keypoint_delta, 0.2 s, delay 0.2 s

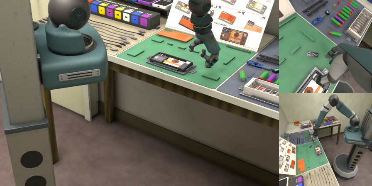R 228 712 1448, -33 82 46, 75 52 -40, 47, tips 16 4 122, 15 89 123, 7 43 74. Base. Camera 767, 0 51 86, 100 0 0

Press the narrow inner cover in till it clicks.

R504488520492518470520504497t499500501i500500501m500500500 B500500500
